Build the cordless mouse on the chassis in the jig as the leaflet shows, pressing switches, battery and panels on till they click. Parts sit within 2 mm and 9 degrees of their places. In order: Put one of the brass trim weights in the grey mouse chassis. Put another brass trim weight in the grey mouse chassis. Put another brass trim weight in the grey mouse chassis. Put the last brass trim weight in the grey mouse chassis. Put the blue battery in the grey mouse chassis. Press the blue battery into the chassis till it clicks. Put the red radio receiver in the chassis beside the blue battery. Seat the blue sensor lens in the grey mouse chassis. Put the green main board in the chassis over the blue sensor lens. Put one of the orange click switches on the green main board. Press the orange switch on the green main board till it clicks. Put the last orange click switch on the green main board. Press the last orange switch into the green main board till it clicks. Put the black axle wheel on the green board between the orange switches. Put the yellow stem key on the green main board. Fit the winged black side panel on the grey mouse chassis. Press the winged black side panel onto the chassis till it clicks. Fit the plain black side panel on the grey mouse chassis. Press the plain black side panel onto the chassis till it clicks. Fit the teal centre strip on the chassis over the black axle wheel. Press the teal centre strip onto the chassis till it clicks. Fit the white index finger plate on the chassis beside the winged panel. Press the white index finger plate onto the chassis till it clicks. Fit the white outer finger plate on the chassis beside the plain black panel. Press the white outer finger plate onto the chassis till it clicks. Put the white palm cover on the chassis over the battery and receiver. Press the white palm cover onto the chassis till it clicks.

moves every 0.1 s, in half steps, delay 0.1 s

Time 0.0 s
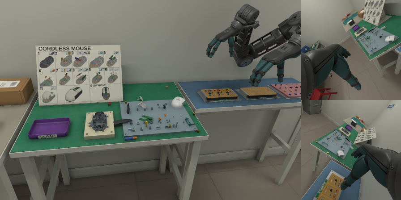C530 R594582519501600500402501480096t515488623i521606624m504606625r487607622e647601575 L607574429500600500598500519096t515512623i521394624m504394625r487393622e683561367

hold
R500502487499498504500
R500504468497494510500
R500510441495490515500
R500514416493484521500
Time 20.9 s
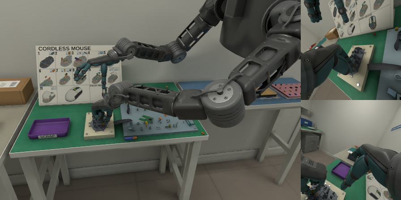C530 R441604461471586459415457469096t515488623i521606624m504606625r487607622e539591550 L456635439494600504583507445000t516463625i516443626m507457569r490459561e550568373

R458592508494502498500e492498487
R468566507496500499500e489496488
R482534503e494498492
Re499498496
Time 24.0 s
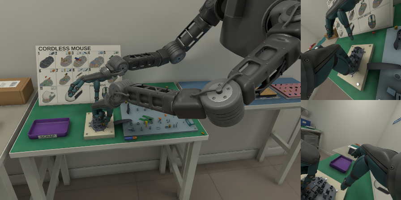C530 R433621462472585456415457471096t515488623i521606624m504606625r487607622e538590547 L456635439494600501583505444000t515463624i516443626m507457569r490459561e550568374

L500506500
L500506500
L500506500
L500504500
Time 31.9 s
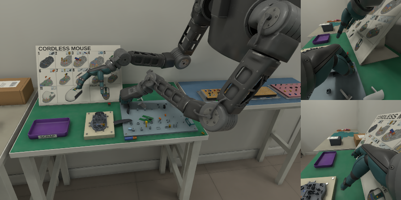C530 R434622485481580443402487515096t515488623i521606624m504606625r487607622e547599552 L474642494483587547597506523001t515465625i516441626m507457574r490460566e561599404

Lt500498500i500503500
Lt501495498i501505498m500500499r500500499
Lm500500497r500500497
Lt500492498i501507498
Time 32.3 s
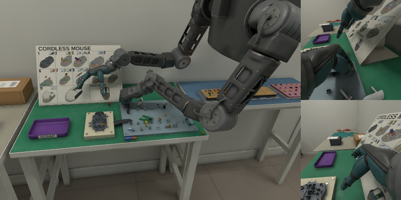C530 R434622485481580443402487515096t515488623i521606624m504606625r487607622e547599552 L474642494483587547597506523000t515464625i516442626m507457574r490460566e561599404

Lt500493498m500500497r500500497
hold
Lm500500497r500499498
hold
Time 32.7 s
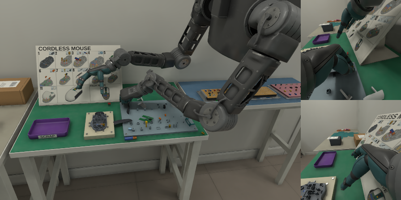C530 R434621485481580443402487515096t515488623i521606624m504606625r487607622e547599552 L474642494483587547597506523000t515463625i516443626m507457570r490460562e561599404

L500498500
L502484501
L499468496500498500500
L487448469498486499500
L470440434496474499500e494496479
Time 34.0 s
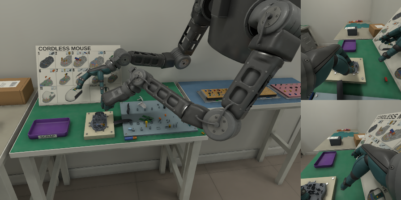C530 R434621485481580443402487515096t515488623i521606624m504606625r487607622e547599552 L456628454470587538585506552000t515463625i516443626m507457568r490459561e560596389

L462534421501476503500e502500494
L478538451501478503500e504504508
L492528479
L496510492500494500500
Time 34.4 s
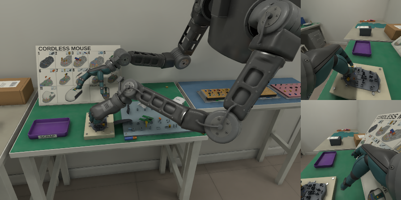C530 R434622485481580443402487515096t515488623i521606624m504606625r487607622e547599552 L448634437463587534576506565000t515463625i516443626m507457568r490459561e560596387

Lt502494499i501507498r500500499
hold
hold
hold
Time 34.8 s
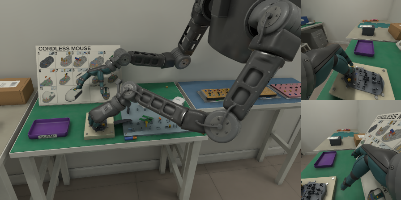C530 R434621485481580443402487515096t515488623i521606624m504606625r487607622e547599552 L447635436463587533574506567000t515463625i516443626m507457568r490459560e560596387

L502502501
hold
hold
L500502500
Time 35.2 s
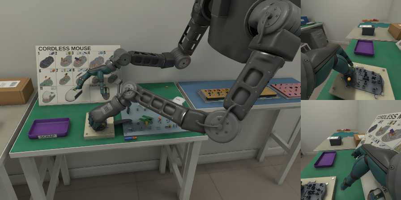C530 R434621485481580443402487515096t515488623i521606624m504606625r487607622e547599552 L447636436463587533574506567000t516463625i516443626m507457568r490459560e560596387

L500506500
L500508500
L500508500
L500500500
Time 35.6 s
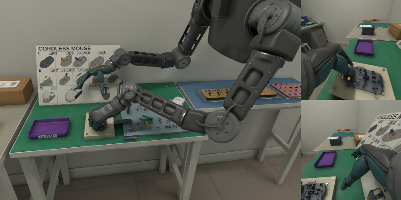C530 R434621485481580443402487515096t515488623i521606624m504606625r487607622e547599552 L447636436463587533574506567000t516463625i516443626m507457568r490459560e560596388

hold
hold
Lt499493498
hold
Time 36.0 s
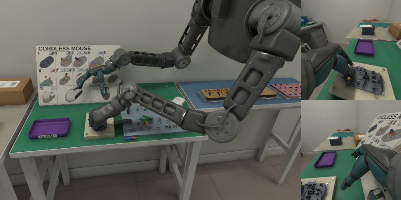C530 R434622485481580443402487515096t515488623i521606624m504606625r487607622e547599552 L447636436463587533574506567000t516464625i516443626m507457568r490459560e560596388

hold
L502498501
L502496501
L503498499
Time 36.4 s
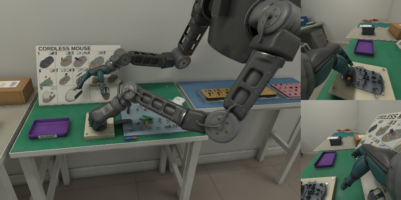C530 R434622485481580443402487515096t515488623i521606624m504606625r487607622e547599552 L448636437463587533574506567000t515463625i516443626m507457568r490459560e560596388

L501500496
L501500496
hold
hold
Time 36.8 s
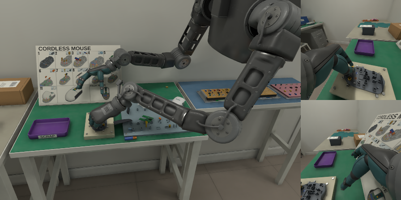C530 R434622485481580443402487515096t515488623i521606624m504606625r487607622e547599552 L448636436463587533574506567000t515463625i516443626m507457568r490459560e561596387

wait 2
L500500500499500502500
L500502500
L500504500499500502500
L500506500
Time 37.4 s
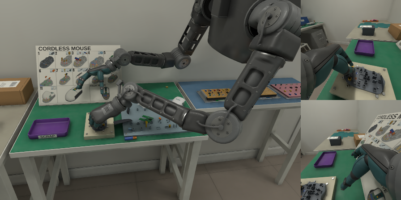C530 R434622485481580443402487515096t515488623i521606624m504606625r487607622e547599552 L448636436462587533574507567000t515463625i516443626m507457568r490459560e561596387

L499508502
L500500500
hold
hold
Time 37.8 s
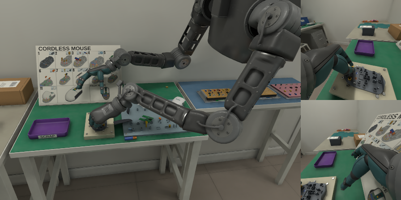C530 R434622485481580443402487515096t515488623i521606624m504606625r487607622e547599552 L448636436462586533574508567000t515463625i516443626m507457568r490459560e561596387

hold
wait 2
L499498502
L499496502
L499496502504500501500
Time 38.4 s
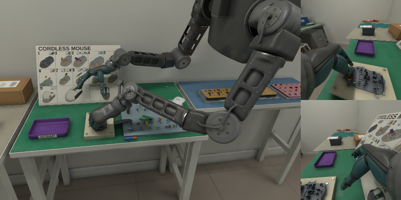C530 R434622485481580443402487515096t515488623i521606624m504606625r487607622e547599552 L448636436462586532574508567000t515463625i516443626m507457568r490459560e561596387

L500498500505500504500
hold
hold
L499500502
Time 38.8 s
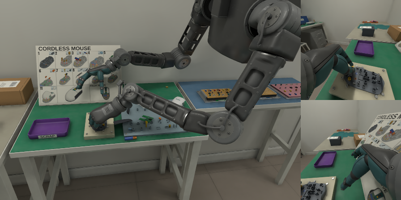C530 R434622485481580443402487515096t515488623i521606624m504606625r487607622e547599552 L448636436460585534574507567000t515463625i516443626m507457568r490459560e562596387

Lt502493498
hold
hold
L498500499501500498500
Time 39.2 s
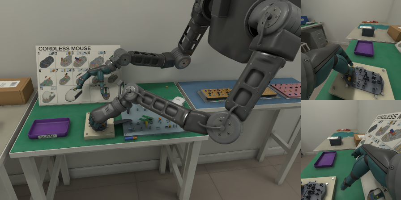C530 R434622485481580443402487515096t515488623i521606624m504606625r487607622e547599552 L448636436460585534574507567000t516463625i516443626m507457568r490459560e562596387

L498502499
L498506499
L500508500
L502508501
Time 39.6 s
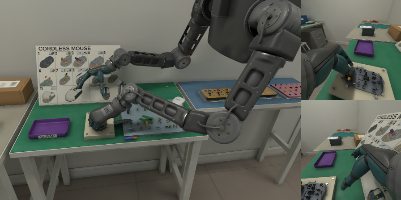C530 R434621485481580443402487515096t515488623i521606624m504606625r487607622e547599552 L447636436461585535574507567000t516463625i516443626m507457568r490459560e562596387

L502508501
L500500500
L500498500t499494498
hold
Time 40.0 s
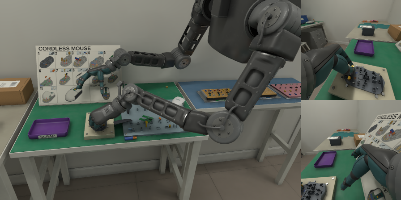C530 R434622485481580443402487515096t515488623i521606624m504606625r487607622e547599552 L448637436461585535574507567000t516463625i516443626m507457568r490459560e562596388

hold
hold
hold
L500496500
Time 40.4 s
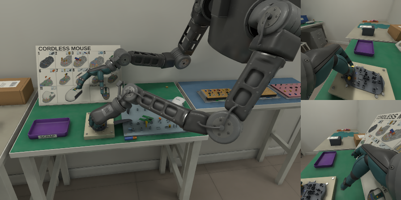C530 R434622485481580443402487515096t515488623i521606624m504606625r487607622e547599552 L448637436461585535574507567000t515463625i516443626m507457568r490459560e562596388

L500494500
L500492500
L500494500
L500496500
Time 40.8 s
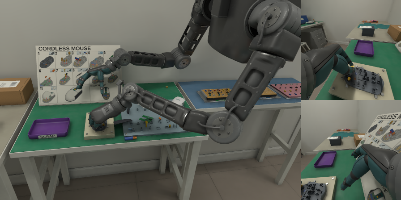C530 R434621485481580443402487515096t515488623i521606624m504606625r487607622e547599552 L448636436461585535574507567000t515463625i516443626m507457568r490459560e562596387

hold
hold
L500484500
L502470501500496500500
L501474503501478498500
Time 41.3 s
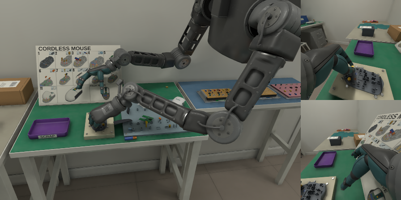C530 R434622485481580443402487515096t515488623i521606624m504606625r487607622e547599552 L448634436461585534574506567000t515463625i516443626m507457568r490459560e562596387

L503492505501456496500
L504510508504444495500e485508575
L503520505503444497500
L502522501503452499500
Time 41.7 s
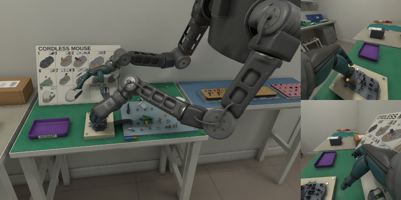C530 R434622485481580443402487515096t515488623i521606624m504606625r487607622e547599552 L448632437456586525555504583000t515463625i516443626m507457568r490459560e560598397

L501518503502466501500
L501512503500480500500
hold
hold
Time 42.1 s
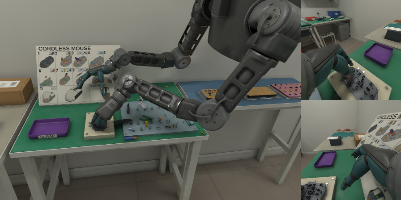C530 R434622485481580443402487515096t515488623i521606624m504606625r487607622e547599552 L448636437451586515532502595000t515463625i516443626m507457568r490459560e558598407

hold
hold
L499502502
L499504502501500503500
L499506502
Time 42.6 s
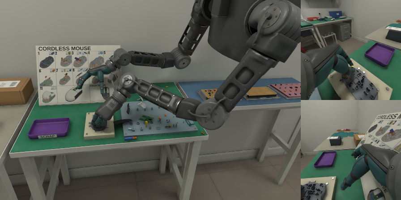C530 R434622485481580443402487515096t515488623i521606624m504606625r487607622e547599552 L448636437451586514532503595000t515463625i516443626m507457568r490459560e557597407

L500508500
L500508500
L500506500
L500500500
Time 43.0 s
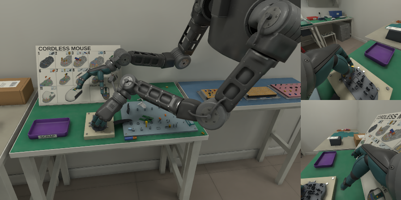C530 R434622485481580443402487515096t515488623i521606624m504606625r487607622e547599552 L448637437450585514531503595000t515463625i516443626m507457568r490459560e558598407

hold
hold
Lt502494498
hold
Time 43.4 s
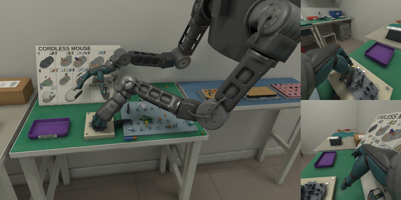C530 R434622485481580443402487515096t515488623i521606624m504606625r487607622e547599552 L448637437450585514531503595000t515463625i516443626m507457568r490459560e558598407

hold
Lt501495499i501506498
Lt500498500i500502500
Lt500501500i500499500
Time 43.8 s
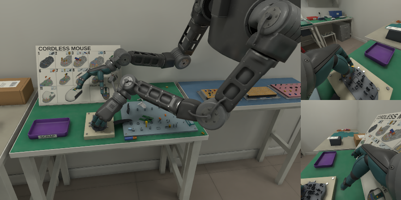C530 R434622485481580443402487515096t515488623i521606624m504606625r487607622e547599552 L448637437450585514531503595000t516464625i516443626m507457568r490459560e558598407

Lt500503500i500497500
Lt500504499i500496499
Lt500503500
Lt500501500m500500502r500500502
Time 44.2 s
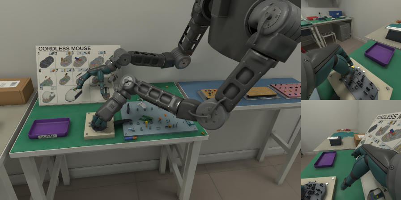C530 R434622485481580443402487515096t515488623i521606624m504606625r487607622e547599552 L448637437450585514531503595002t515466625i516441626m507457568r490459560e558598407

Li500499500r500501504
Li500501500m500499503r500501504
L500492500m500500502r500501503
L500484500t500499500m499500502r500500502
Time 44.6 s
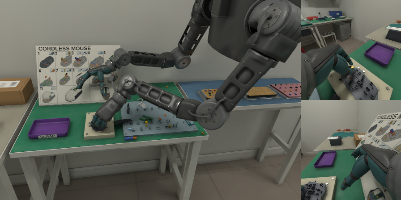C530 R434622485481580443402487515096t515488623i521606624m504606625r487607622e547599552 L448637437450585514531503595005t515468625i516438626m507457570r490460564e558598407

L500472500m499500502
L500466500m500500502r500500501
L500474500m500500502
L500490500
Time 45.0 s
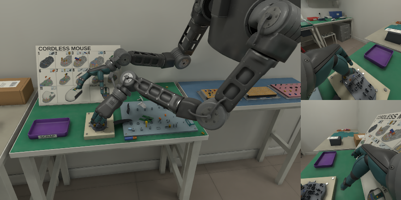C530 R434622485481580443402487515096t515488623i521606624m504606625r487607622e547599552 L448633437450585514531503595004t515467625i516439626m506456572r490460565e558597407

hold
hold
L499486502
L501468503497504501500
L508448502487520496500
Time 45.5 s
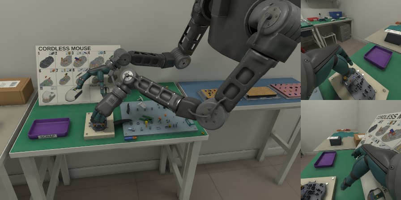C530 R434622485481580443402487515096t515488623i521606624m504606625r487607622e547599552 L448631437450585514531503595003t515467625i516439626m506457574r490460566e557597407

L520438504473538492500e497496455
L538436506468548488500e502496440
L554444508469550486500
L570454511471552487500
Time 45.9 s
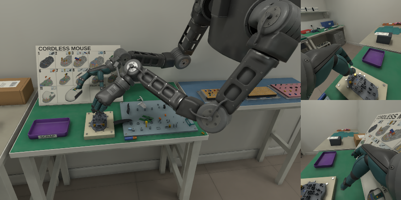C530 R434621485481580443402487515096t515488623i521606624m504606625r487607622e547599552 L452619438457589512552514585003t515467625i516440626m506457574r490460566e557597400

L580462512473554485500
L587472510475554486500e528494429
L587480510476554484500e524488430
L582492511478554483500e523486434
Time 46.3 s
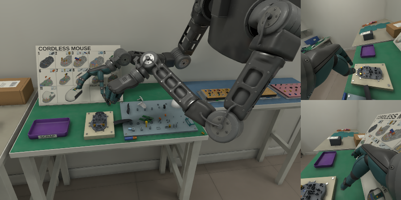C530 R434622485481580443402487515096t515488623i521606624m504606625r487607622e547599552 L466611440468594508577521560003t515467625i516440626m506457574r490460566e562596387

L574502511481556481500e521482440
L562514509483556482500e519480441
L548522507484554483500e510476447
L530526505490546486500
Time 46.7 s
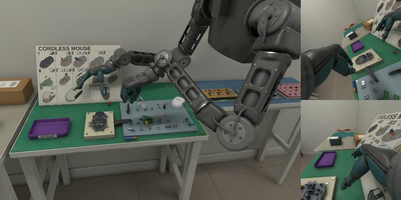C530 R434621485481580443402487515096t515488623i521606624m504606625r487607622e547599552 L484610442482598503597517518003t515467625i516440626m506457574r490460566e567593374

L514522502493534487500
L504514501496518492500
hold
hold
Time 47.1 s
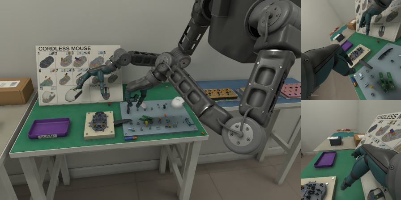C530 R434622485481580443402487515096t515488623i521606624m504606625r487607622e547599552 L488614443491600500599509494003t515467625i516440626m506457574r490460566e567590368

hold
L523500499500512500500t499504500i499496500
L552502502501526498500
L583510503499542497500
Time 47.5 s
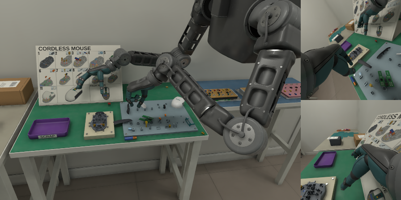C530 R434621485481580443402487515096t515488623i521606624m504606625r487607622e547599552 L491615443491600500599509487006t515468625i516438626m506456574r490460566e568589367

L603516505499554497500
L613528506501562498500
L616540505501564498500e554444427
L605558506501562498500e542446440
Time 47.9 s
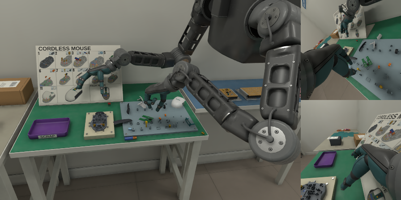C530 R434622485481580443402487515096t515488623i521606624m504606625r487607622e547599552 L511619444493600503587508452009t515471625i515436626m506456574r490460566e579583354

L586572506501558498500
L553576506501540498500
L525566506
L510540503500506500500
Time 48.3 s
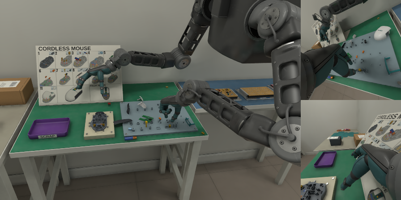C530 R434621485481580443402487515096t515488623i521606624m504606625r487607622e547599552 L526632445494600504566507426009t515471625i515436626m506456574r490460566e585575345

L502516501500502500500
hold
hold
hold
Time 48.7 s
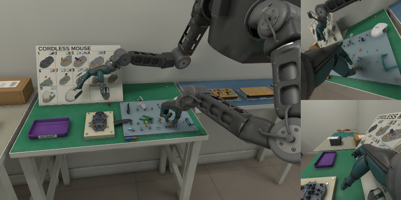C530 R434621485481580443402487515096t515488623i521606624m504606625r487607622e547599552 L527636445494600505565507425009t515471625i515436626m506456574r490460566e586575345

L505508506
L508518509500498500500
L508526509
L503526505
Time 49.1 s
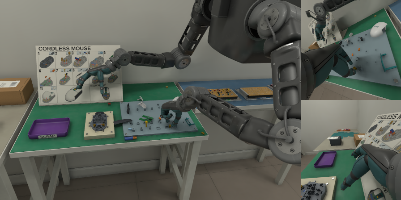C530 R434622485481580443402487515096t515488623i521606624m504606625r487607622e547599552 L528638447495600505566507425009t515471625i515436626m506456574r490460566e586577346

L498518499
hold
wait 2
Lt500492500i500506500
hold
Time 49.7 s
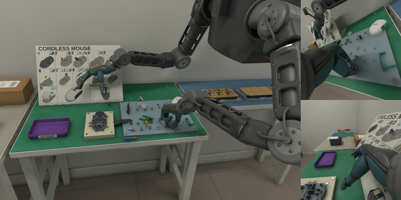C530 R434622485481580443402487515096t515488623i521606624m504606625r487607622e547599552 L528641447495600505566507425009t515471625i515436626m506456574r490460566e587578348

Li501506500
Lt501493500i501506500
Lt500497499i500503499
Lt501494498i501505498m500500498r500500498
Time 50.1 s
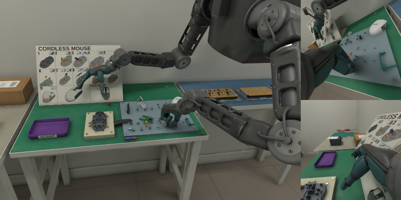C530 R434622485481580443402487515096t515488623i521606624m504606625r487607622e547599552 L528641447495600505566507425000t515464625i516441626m506456574r490460566e587578348

Lm500500497r500500497
Lt501492498i501507498
Lm500500497r500499497
Lm500500497
